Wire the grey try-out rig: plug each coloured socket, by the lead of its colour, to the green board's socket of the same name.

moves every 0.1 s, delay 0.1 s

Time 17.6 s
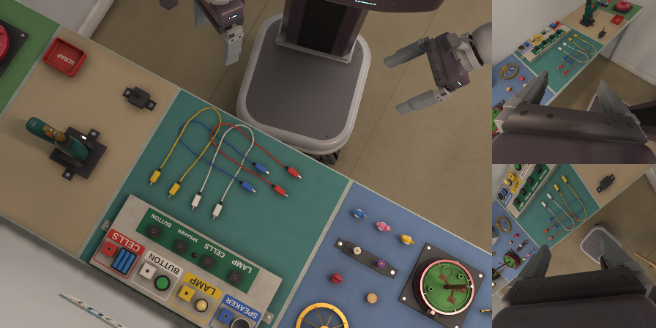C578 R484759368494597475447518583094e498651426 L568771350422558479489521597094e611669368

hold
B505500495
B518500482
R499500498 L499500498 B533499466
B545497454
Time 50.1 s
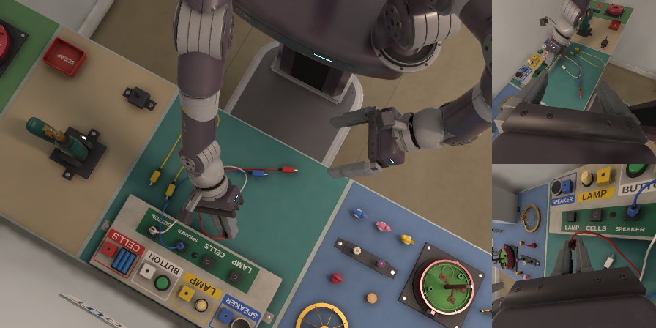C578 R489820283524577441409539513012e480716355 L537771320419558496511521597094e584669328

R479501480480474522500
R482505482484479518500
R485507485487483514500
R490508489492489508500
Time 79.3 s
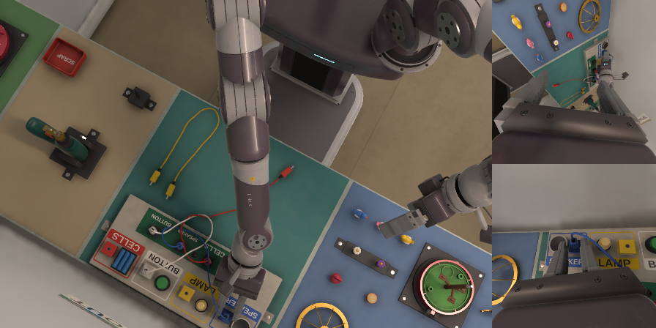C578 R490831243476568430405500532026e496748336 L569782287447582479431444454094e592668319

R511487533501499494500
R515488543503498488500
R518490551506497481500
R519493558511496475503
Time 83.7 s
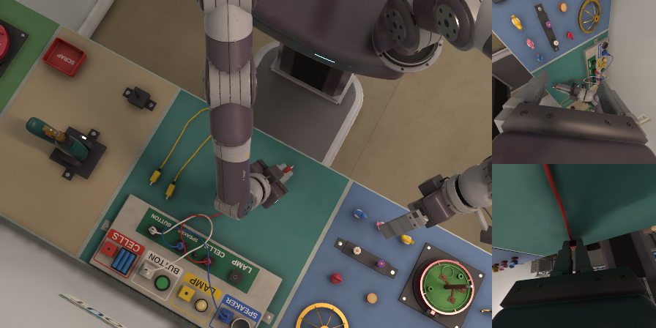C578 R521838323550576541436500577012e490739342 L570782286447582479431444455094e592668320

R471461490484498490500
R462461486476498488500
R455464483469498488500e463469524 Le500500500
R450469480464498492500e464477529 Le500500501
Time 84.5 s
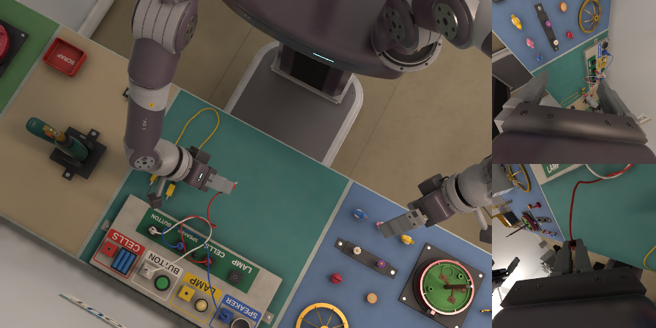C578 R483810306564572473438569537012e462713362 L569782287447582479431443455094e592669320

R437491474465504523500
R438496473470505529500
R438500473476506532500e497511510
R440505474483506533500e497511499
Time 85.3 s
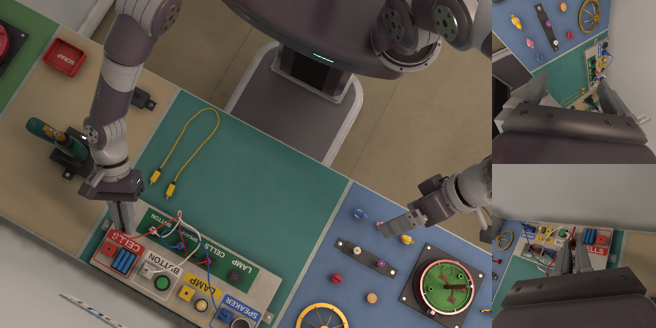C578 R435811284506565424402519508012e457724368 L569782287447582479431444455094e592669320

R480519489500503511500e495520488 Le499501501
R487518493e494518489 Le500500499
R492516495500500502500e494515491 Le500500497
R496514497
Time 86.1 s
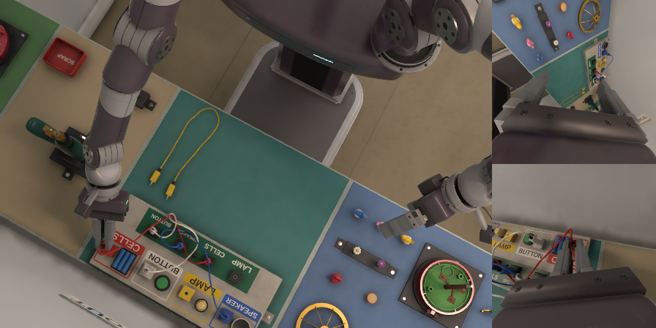C578 R423825277492565424401501512012e454738362 L569782287447582479431444455094e592669320

hold
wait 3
R501501501
R502503500
R502504500
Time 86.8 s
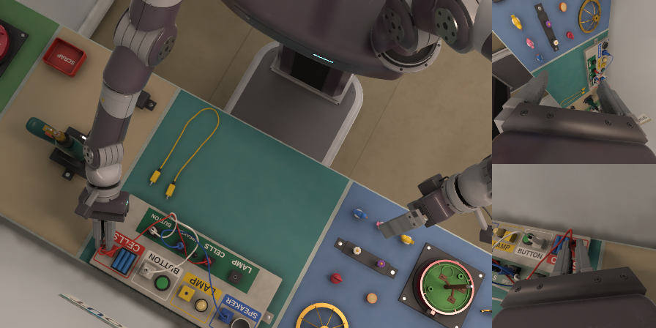C578 R423826277492565424401501512012e454739362 L569782287447582479431444455094e592669320

R501504501
R500503502e498500496
R500503502
R500505501
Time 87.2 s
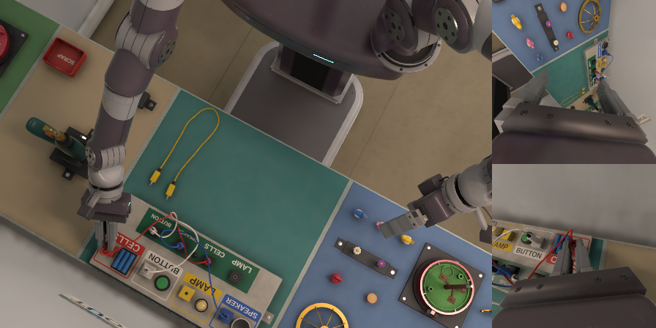C578 R424828277492565424401501512012e454740361 L569782287447582479431444455094e592668320

R500507501
R501509501
R502511502
R502514502
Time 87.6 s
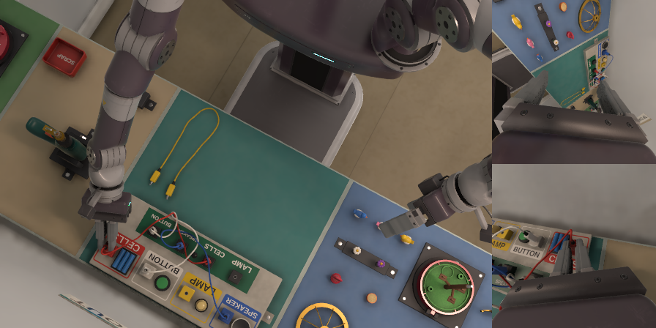C578 R424830277492564424401501512012e453743361 L569782287447582479431443455094e592668320

R502516502502500499500
R502515503
R502517503
hold
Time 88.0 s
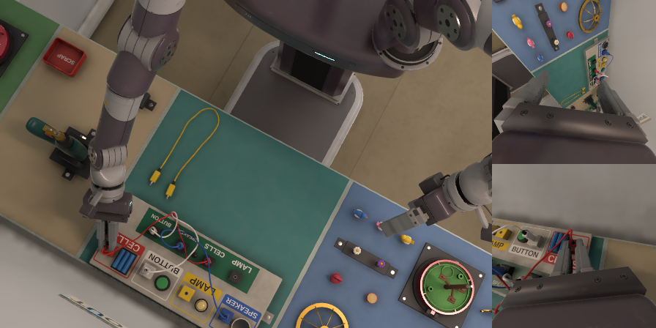C578 R424831277491562422401501512012e453745362 L570782287446582479431443455094e592669319

R498502499500500500500
hold
hold
hold
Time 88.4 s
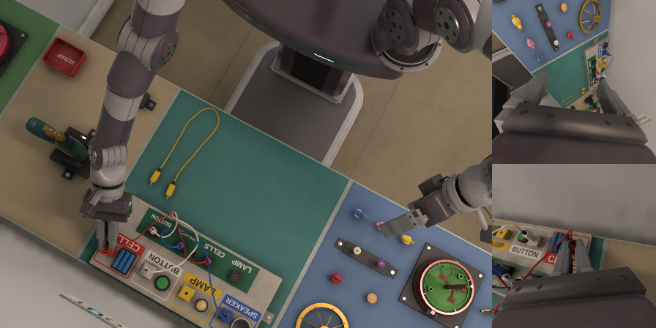C578 R424831277492562422401501511012e454745362 L569782287447582479431444455094e592669320

hold
hold
R499501499 L499500500
R499500500
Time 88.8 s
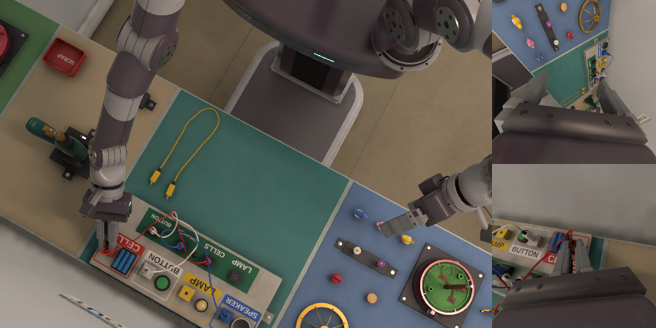C578 R424831277492562422401501511012e454745362 L570782287447582479431443455094e592669320

R500500500
R500499501
R500498502
R500498502500500500514
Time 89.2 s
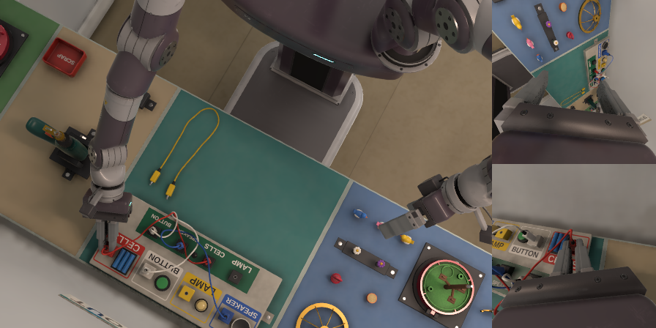C578 R424831277491562422401501512012e454745362 L569782287447582479431444455094e592669320

hold
hold
hold
R501499502
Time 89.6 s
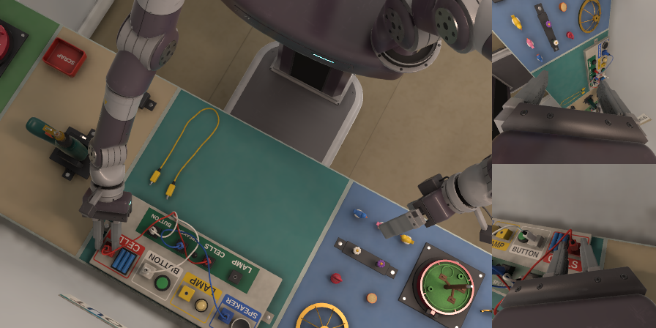C578 R424831277491562422401501512026e454744362 L569782287447582479431443455094e592669320

R502497505
R503493510500501498500
R506489516500503496500
R510488522499506490500e502477508 Le499500500
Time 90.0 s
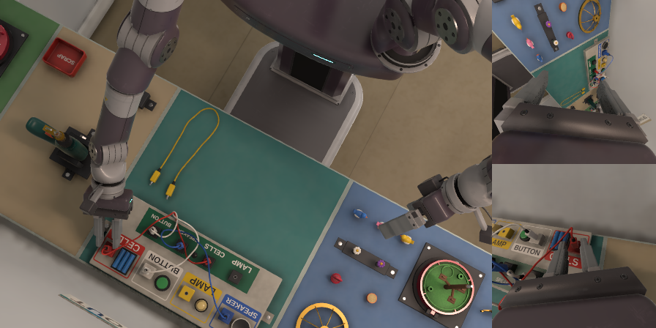C578 R424829279492562422401502512026e454742364 L569782287447582479431444455094e592669320

R514488526498511483500
R516490527498516476500
R516493524498520469500
R516496522498524465500
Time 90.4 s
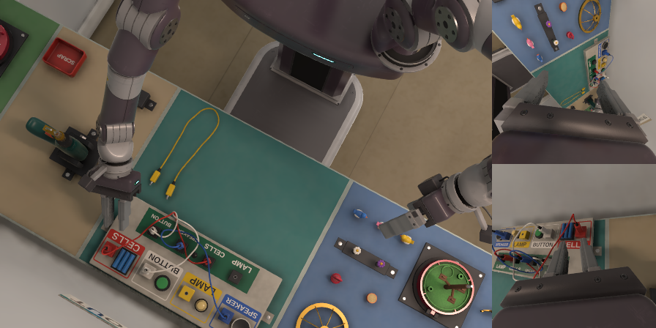C578 R430824290494563422407526528026e456732368 L569782287447582479431444455094e592669320

R515498519499526464500
R515499518499526464503
R515499517499527464500
R515500516499528465500
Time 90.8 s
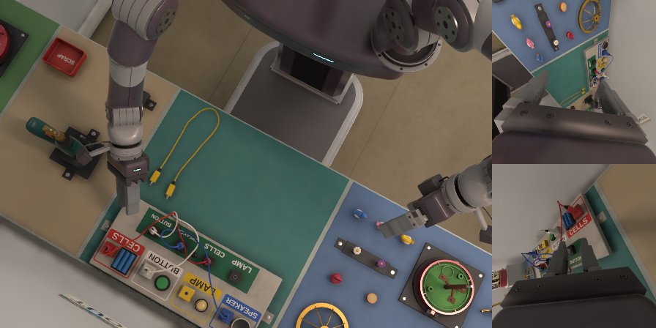C578 R437823299498564423450566556029e456725369 L569782287447582479431444455094e592669320

R514501515500528467500
R514501514500529468500
R514502514500530468500
R513503513500530469500
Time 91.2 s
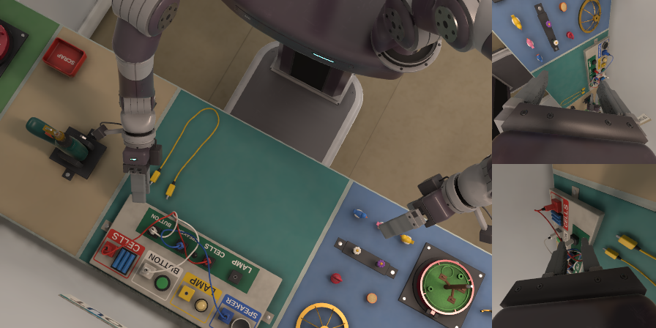C578 R443824305497566425517575564029e457720368 L569782287447582479431444455094e592669320

R513504513500531469500
R513504512500532471500
R514505512500533472500
R514506512500534472500
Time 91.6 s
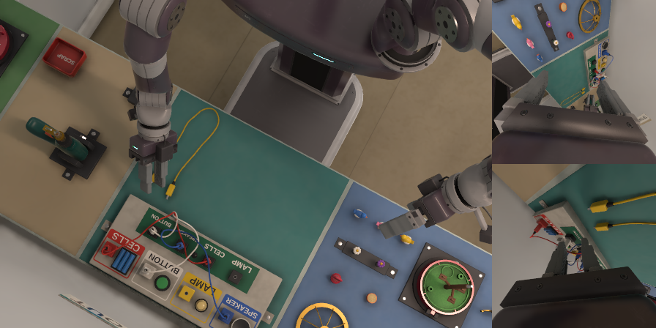C578 R449825311492569428575552541029e461718366 L569782287447582479431444455094e592669320

R513507511500535474500
R512509510499534476500
R511512509499531480500
R509512507499525484500
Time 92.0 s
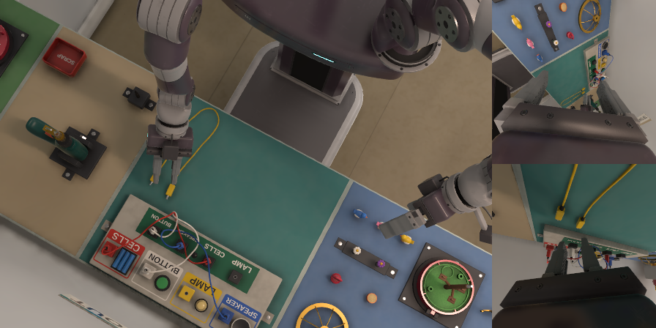C578 R455829315483574435598516493029e467718363 L569782287447582479431444455094e592669320

R507511505499517489500
R504509503500511494500
R502507502500505497500
R501503500
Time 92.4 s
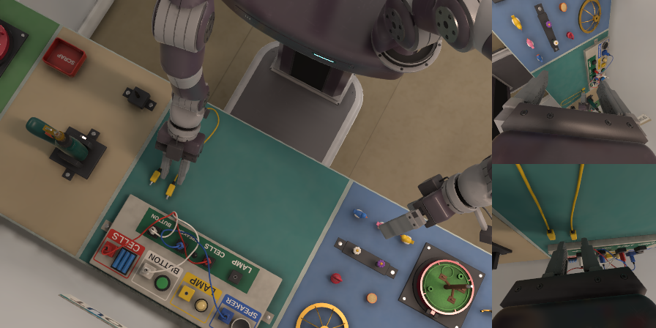C578 R458834317478577440593499464029e472721360 L569782287447582479431444455094e592669320

hold
hold
hold
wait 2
R498502499
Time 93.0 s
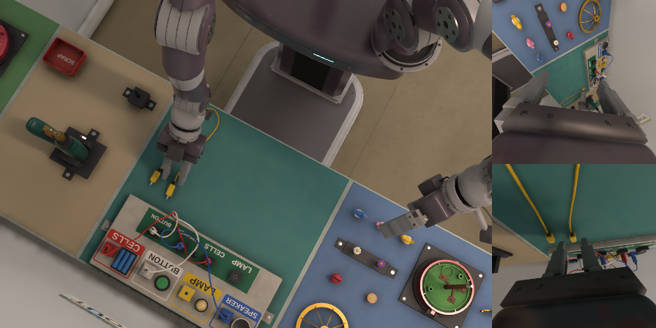C578 R458835317478577440593498464029e472722360 L569782287447582479431444455094e592669320

R496505496
R495508493500501501500
R495510492
R496510493
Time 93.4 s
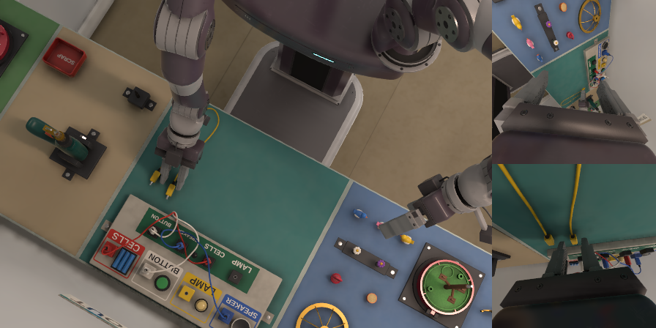C578 R456838314477577441593499463029e472725359 L569782287447582479431444455094e592669320

R498509496
R499506499
R499503500
R499502500
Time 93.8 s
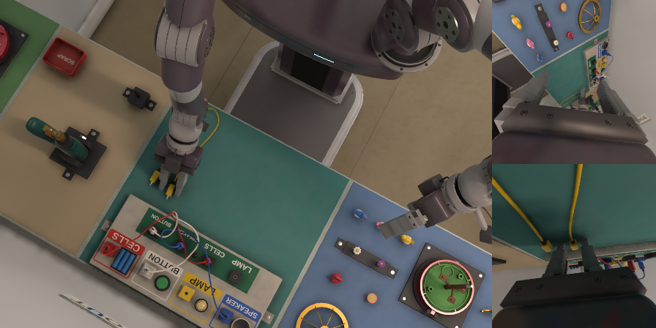C578 R456842312477577441593499463029e471729358 L569782287447582479431444455094e592669320

hold
hold
R499502500500500500471
hold
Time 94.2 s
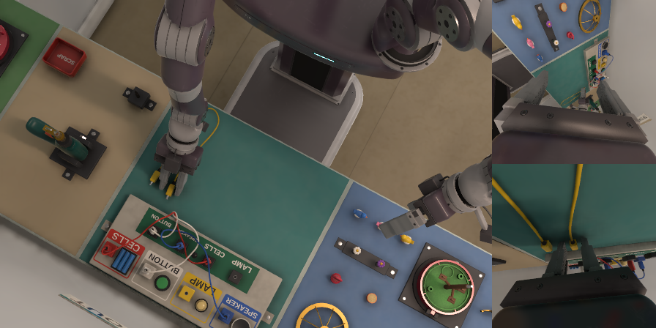C578 R456842312477577441593499463028e471729358 L569782287447582479431443455094e592669320

hold
hold
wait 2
R499497500
R499492499500499500500
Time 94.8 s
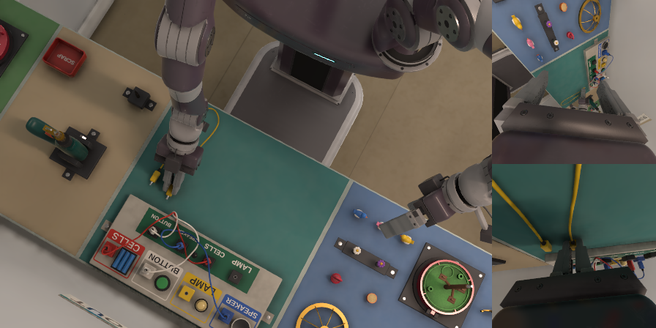C578 R456842312477577441593499463012e471729358 L570782287447582479431443455094e592669320

R502482497500496502500
R505474495501491505500
R509469491501483509500
R511467487501475514500
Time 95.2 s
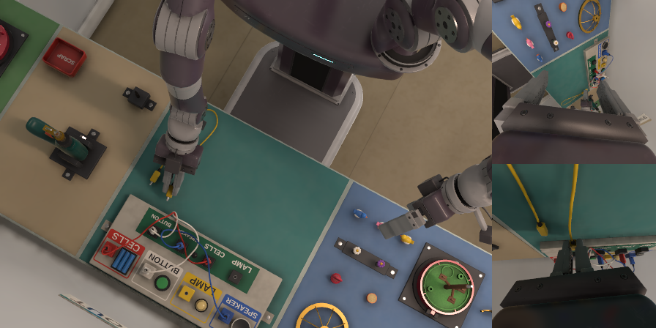C578 R457833310479576439596505473012e472723358 L569782287447582479431444455094e592669320

R513470484501469518500
R514474482501465521500
R514479482501463523500
R514482482500463524500
